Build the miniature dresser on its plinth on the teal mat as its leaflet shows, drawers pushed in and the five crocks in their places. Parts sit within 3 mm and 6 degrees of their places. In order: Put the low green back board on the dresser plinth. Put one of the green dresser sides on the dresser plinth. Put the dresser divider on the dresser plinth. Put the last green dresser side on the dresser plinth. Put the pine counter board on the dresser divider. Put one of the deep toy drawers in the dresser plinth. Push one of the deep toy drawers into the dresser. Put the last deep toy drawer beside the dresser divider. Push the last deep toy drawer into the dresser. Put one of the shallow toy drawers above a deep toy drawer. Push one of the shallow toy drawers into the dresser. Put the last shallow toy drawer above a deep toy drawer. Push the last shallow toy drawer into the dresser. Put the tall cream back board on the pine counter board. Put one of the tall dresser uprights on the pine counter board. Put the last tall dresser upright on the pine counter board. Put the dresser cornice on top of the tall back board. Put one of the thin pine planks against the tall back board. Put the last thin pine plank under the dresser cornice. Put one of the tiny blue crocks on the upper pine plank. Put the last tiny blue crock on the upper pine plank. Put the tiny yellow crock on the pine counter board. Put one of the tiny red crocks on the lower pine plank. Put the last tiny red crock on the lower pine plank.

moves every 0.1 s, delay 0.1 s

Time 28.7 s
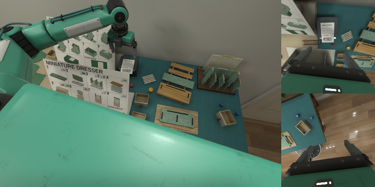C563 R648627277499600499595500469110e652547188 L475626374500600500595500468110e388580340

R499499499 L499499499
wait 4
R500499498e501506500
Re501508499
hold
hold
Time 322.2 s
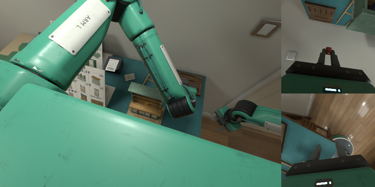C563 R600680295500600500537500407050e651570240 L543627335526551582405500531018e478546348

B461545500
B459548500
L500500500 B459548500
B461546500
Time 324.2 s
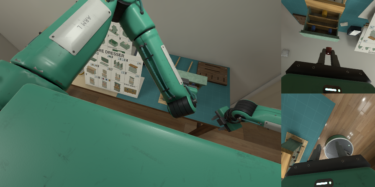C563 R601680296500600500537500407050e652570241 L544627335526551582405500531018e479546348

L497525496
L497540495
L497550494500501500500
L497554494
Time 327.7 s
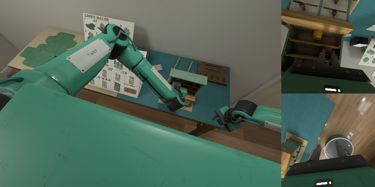C563 R601680296500600500537500407050e653570241 L551666355527552581405500532018e469583347

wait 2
L499498500
hold
L500498501
L500498502
L501499502
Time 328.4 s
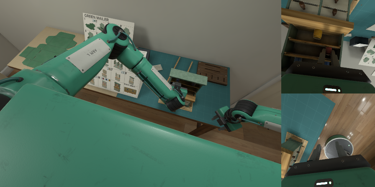C563 R601680296500600500537500407050e653570241 L551666356527552581405500532018e469583347

L500500502
hold
L499500500
hold
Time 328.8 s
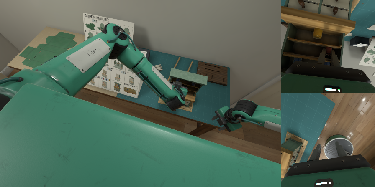C563 R601680296500600500537500407050e653570241 L551666357527552581405500531018e469583347

hold
L499499499500500500510
hold
hold
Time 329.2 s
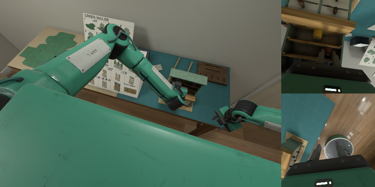C563 R601680296500600500537500407050e653570241 L552666357527552581405500531028e469583347

hold
L498499498
L495498490
L492497480
L490495473
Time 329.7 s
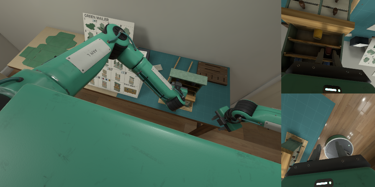C563 R601680296500600500537500407050e652570241 L550666354527552581405500532028e469584347

L488493469
L481493472500499500500
L472496480
L459500496500497500500e478498508
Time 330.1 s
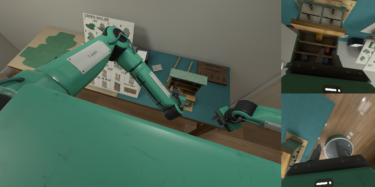C563 R601680296500600500537500407050e652570241 L544663342527552581405500531028e466586348

L447504511500496500500e464497511
L440506518501495500500e444507509
L436506520500494500500e429515504
L435507520500494500500e423518497
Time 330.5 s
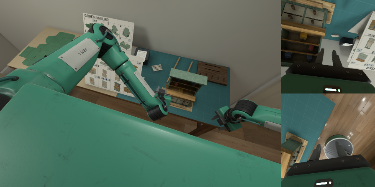C563 R601680296500600500537500407050e652570241 L520666346521552583403500525028e443588351

L435506520501494500500e423515491
L435506520501493500500e430507488
L436506520500493500500e438498487
L437506520500492500500e439497483
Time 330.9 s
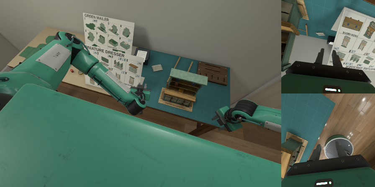C563 R601680296500600500537500407050e653570241 L493669356513552585401500515028e412591346

L436506520500492500500
L435506520501492500500
L436506520501492500500e452488479
L436507519500492500500e453490475
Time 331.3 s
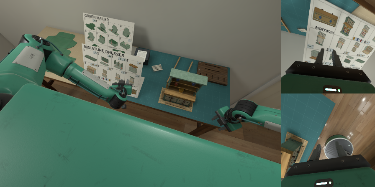C563 R602680296500600500537500407050e653570241 L465672365502551586400500503028e388587337

L436506519500492500500
L436506520500492500500
L436506520500492500500
L436506519500492500500e475483483
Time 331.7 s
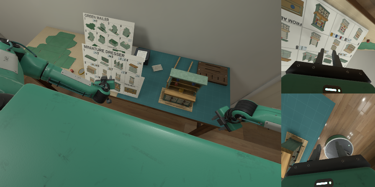C563 R602679296500600500537500407050e653570241 L436675374492552585400500491028e372581327

L437505519500492500500e479485484
L436505519500492500500e481487484
L436506518500493500500e483488485
L437505519500493500500e487490488
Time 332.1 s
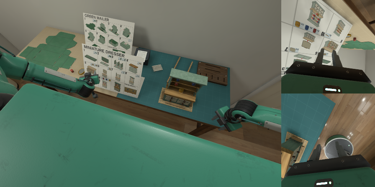C563 R602680296500600500537500407050e653570241 L405678384481552583402500478028e363575319

L437506519500493500500
L439509518500493500500
L442513517500493500500
L449520515500494500500
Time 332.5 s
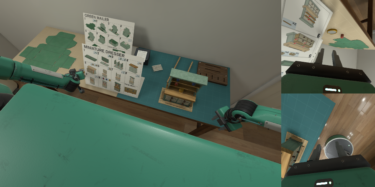C563 R602680296500600500537500407050e653570241 L381682392474552581405500469028e360573316

L457527513500496500500e512517509
L471535509501497501500e520525514
L483539504e524532514
L494535501500499500500
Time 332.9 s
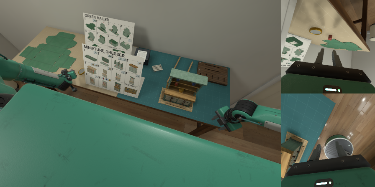C563 R602679296500600500537500407050e654570241 L364696397469551580407500464028e367584320

L499525499
L502513498
hold
hold
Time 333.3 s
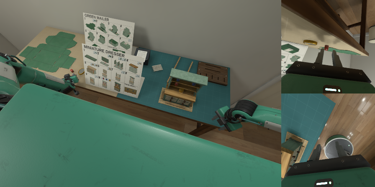C563 R602679296500600500537500407050e653570241 L363706397468551580407500463028e371590321

hold
L500500499
hold
L499500504500500500512
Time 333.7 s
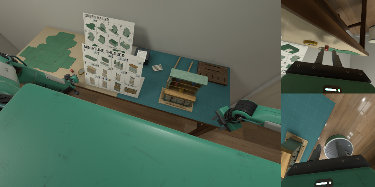C563 R602680296500600500537500407050e653570241 L363706397468552580407500463028e371590321

L496501515
L494503522
L493504524
L493505523
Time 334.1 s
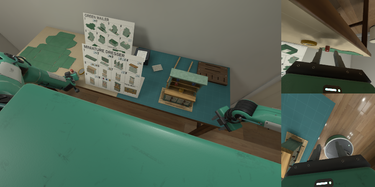C563 R602680296500600500537500407050e653570241 L360708406468552580407500463040e376594323

L493505519
L495504512
hold
hold
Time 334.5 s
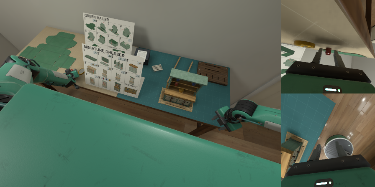C563 R602680296500600500537500407050e653570241 L358710412468552579407500463040e381599324

hold
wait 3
L502498499
hold
hold
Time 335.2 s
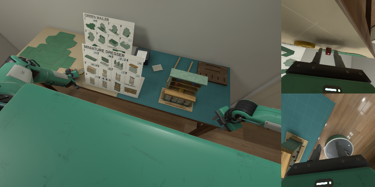C563 R602680296500600500537500407050e653570241 L358710412468552579407500463040e380599325

L500499499
hold
L500499499500500500460
hold
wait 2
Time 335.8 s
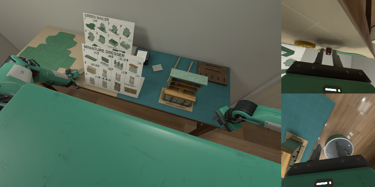C563 R602680296500600500537500407050e653570241 L358710412468552579407500463018e380599325

L501497499
L501489499
L501478499
L502464498e479466501
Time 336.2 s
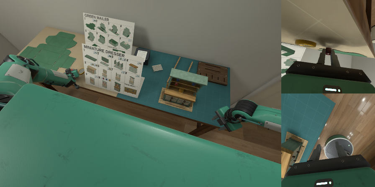C563 R602680296500600500537500407050e653570241 L359705412468552579407500463018e377594324

L505453497500501500500e474457498
L510445495500502500500e470453491
L517442492500504499500e466457480
L526444488500505499500e468465474
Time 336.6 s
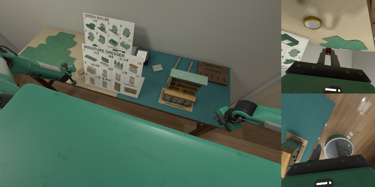C563 R602680296500600500537500407050e653570241 L363683410470552580406500465018e363574320

L534450485500505500500
L545462482501506500500
L553474478501506500500
L557486476500506500500
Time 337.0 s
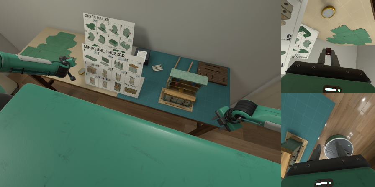C563 R602680296500600500537500407050e654570241 L379667404476552582404500472018e355566312

L559494475500506500500
L560498474500506500500e512508515
L560499474500506500500e515508519
L559498475500506500500
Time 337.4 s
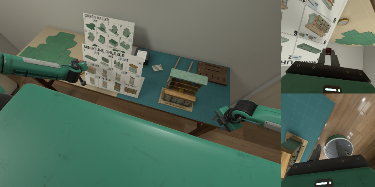C563 R602680296500600500537500407050e653570241 L404664393483552584402500481018e359568316

L559498474500506500500
L559499474500506500500
L558499474501506500500e526517523
L558499475501506500500e530517525
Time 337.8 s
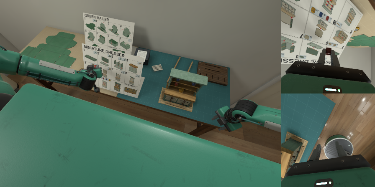C563 R602679296500600500537500407050e653570241 L431664382491552585401500490018e368574325

L559499475500506500500e532519524
L559499474500506500500e535521523
L559499474500506500500e539522522
L559499474500506500500e542523520
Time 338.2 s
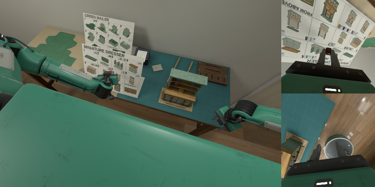C563 R602680296500600500537500407050e653570241 L457664371499552586400500499018e383584335

L558498474500507500500e544521518
L558498474500507500500
L558499474500506500500
L558499474500506499500
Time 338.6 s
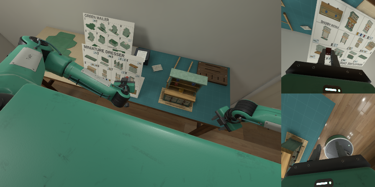C563 R601680296500600500537500407050e653570241 L483663359507552585400500509017e403594342

L558499474500506499500e554520507
L558499474500506500500e556518505
L558498473500506500500e555517500
L558498474500505500500e555516496
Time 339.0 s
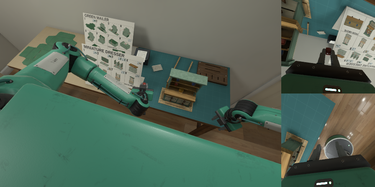C563 R601680296500600500537500407050e653569241 L509663348515552584401500517017e427602344

L557499474500505500500e555515493
L557499473500505499500e553513491
L557498474500505499500
L557498474500505500500
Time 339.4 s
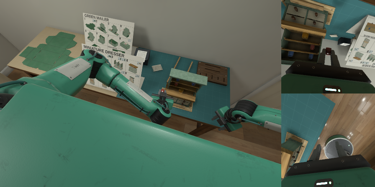C563 R601680296500600500537500407050e653570241 L535663337521552583403500524017e451609339

L555499474500505500500
L549499478500504499500
L541499483500503499500
L528499494
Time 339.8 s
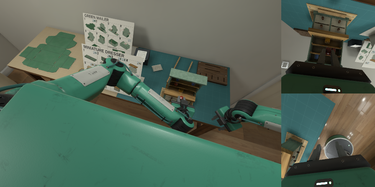C563 R601680296500600500537500407050e652570241 L558663327526551582405500530017e470612332

L518500504
L512502512499501500500
L508502515
L503500511
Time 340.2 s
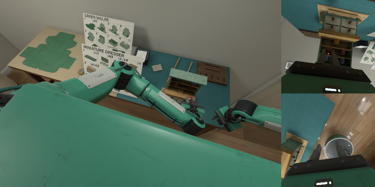C563 R601680296500600500537500407050e652570241 L567664330526552581405500531017e474611331

hold
hold
hold
hold
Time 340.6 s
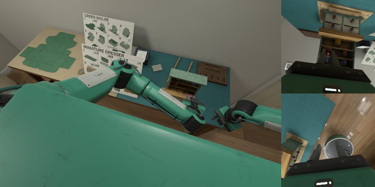C563 R601680296500600500537500407050e652570241 L567664331527552581405500531017e474611331

hold
L498500500
hold
L498499499
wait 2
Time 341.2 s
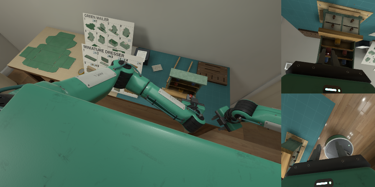C563 R601680296500600500537500407050e652570241 L567664331527552581405500531017e473611331

hold
L501500508
L505500518e502493504
L507500524e503491505
L507500524e502493504
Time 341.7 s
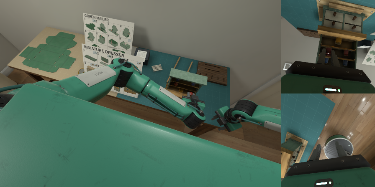C563 R601680296500600500537500407050e652570241 L569664338526552581405500531017e474608332

L505501522e501496503
L504501519e502496503
L503501515
L503501511
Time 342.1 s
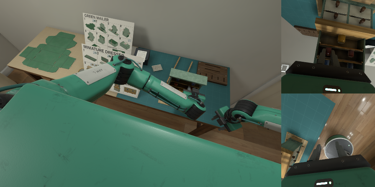C563 R601680296500600500537500407050e652570241 L572665347527552581405500531017e474606334

L501501506
hold
hold
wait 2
L499500499501499499500
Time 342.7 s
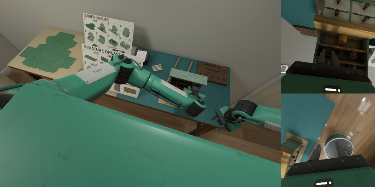C563 R601680296500600500537500407050e652570241 L572666349527552581405500531017e474606334

L499501499
L499501499500500500500
L498501499
L498501499
L499499499
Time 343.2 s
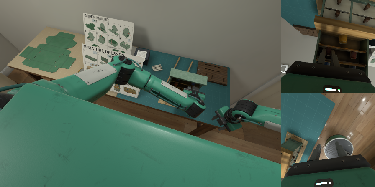C563 R601680296500600500537500407050e652570241 L572666349527551582405500531017e475607333

hold
hold
L498499500
hold
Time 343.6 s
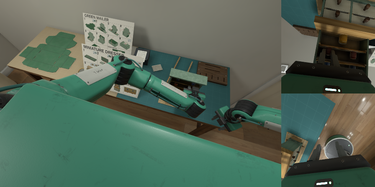C563 R601680296500600500537500407050e652570241 L572666349526552581405500531017e474607333

hold
L499499499500500500513
hold
hold
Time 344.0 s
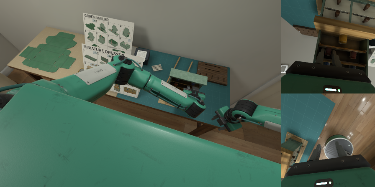C563 R601680296500600500537500407050e652570241 L572666349526552581405500531030e475607333

hold
L498499499
L496495493
L494491485
L491489476
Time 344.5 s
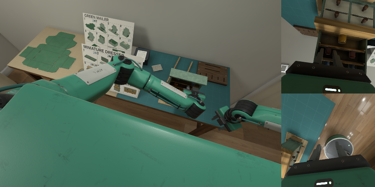C563 R601680296500600500537500407050e652570241 L571664345527552581405500531030e474607333

L489491469
L483494459
L477497450
L473499449
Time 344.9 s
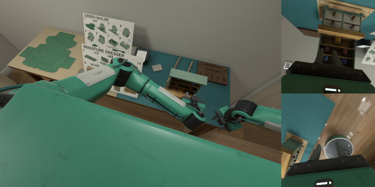C563 R601680296500600500537500407050e652570241 L564662328527552581405500531030e472611331

L472500453
L476501463e499510492
L483501475
L491500487
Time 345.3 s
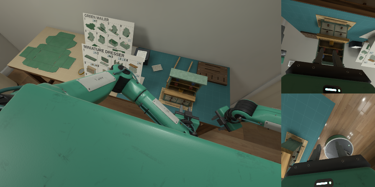C563 R601680296500600500537500407050e653570241 L555662312527552581405501531030e472616328

L496500495
hold
hold
hold
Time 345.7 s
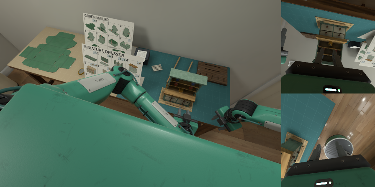C563 R601680296500600500537500407050e652570241 L554662311526552581405500531030e471616327

hold
hold
hold
hold
